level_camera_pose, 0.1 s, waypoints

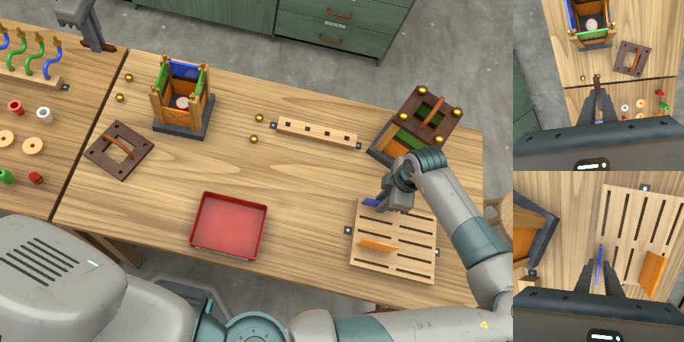R 415 1002 352, 0 100 0, -23 0 -97, 24. L -333 806 682, 0 100 0, -19 0 -98, 13. Base. Camera 1053, 7 91 40, 100 -8 0
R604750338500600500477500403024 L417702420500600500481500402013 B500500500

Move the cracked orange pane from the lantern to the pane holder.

R603742339500600500477500403024 L417702420500600499480500402000
